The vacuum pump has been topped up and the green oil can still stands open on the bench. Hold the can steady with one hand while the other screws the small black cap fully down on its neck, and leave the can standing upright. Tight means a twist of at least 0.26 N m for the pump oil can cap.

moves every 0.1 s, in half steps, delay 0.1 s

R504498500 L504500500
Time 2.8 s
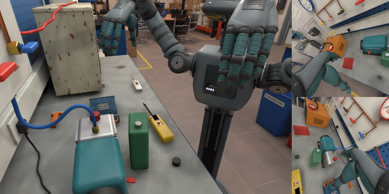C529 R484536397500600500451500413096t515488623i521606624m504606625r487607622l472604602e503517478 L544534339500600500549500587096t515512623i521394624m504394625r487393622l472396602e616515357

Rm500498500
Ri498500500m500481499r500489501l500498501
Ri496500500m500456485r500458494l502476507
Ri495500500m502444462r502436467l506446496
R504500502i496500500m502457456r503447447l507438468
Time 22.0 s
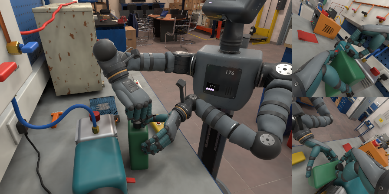C529 R495582361499600500570501429011t514528624i516563625m506545563r490543556l478542551e472558435 L498599368405530492492501600096t517513622i522388620m505391625r489391621l472397603e586596351

R504500498498596500500t503515496i502483495
R502500500500594500500
R502500500500594500500
R502502500502598500500
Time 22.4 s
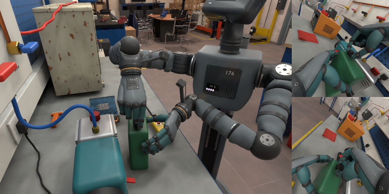C529 R496582360500600500504500400010t514529624i515564626m506545562r490543556l478542551e472556443 L498599368405530492492501600096t517513622i522388620m505391625r489391621l472397603e586596351

R502502500502602500500e514462447
R502502502502606500500
R502502502502606500500
R504502502502604500500e544444423 Lr500510503
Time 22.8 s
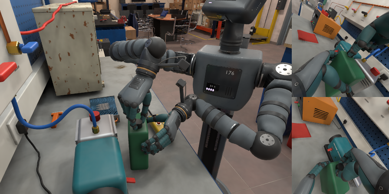C529 R495582360501600499433500426010t514529624i515564626m506545562r490543556l478542551e475549433 L498599368405530492492501600096t517513622i522388620m505391625r489391621l472397603e586596351

R504502502504604500500e559420433
R503502504504606500500e572416438
R503502504504606500500e580428441
R503502506502606498500e583442444 Lr500511503
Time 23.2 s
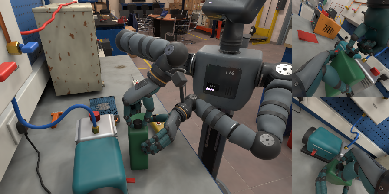C529 R495582359500600499400500496010t515529624i515565626m506545562r490543556l478542551e486534419 L498599368405530492492501600096t517513622i522388620m505391625r489391621l472397603e586596352

R503502506502606498500e579462445
R503500504502604498500e563492443
R505500505502604498500e549514445
R505502505502590498500e546512453
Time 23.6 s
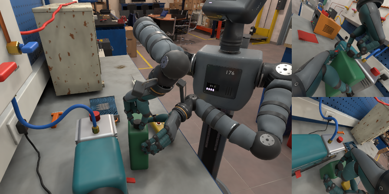C529 R494582360500600499428500570010t516529624i515564626m506545562r490543556l478542551e502526407 L498599368405530492492501600096t517513622i522388620m505391625r489392621l472397603e586596352

R508502503500568498500e545504465
R508500501500542500500e531504480
R508500501500516500500e514504488
Re505504495
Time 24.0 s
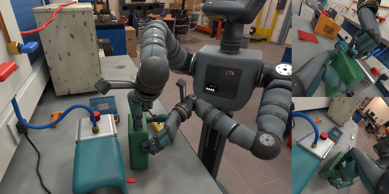C529 R494582360499600500474500597010t516529624i515564626m506545562r490543556l478542551e510527400 L498599368405530492492501600096t517513622i522388620m505391625r489392621l472397603e586596352

hold
R502500502500500500500
hold
Rt499515495i503484494
R504500500
hold
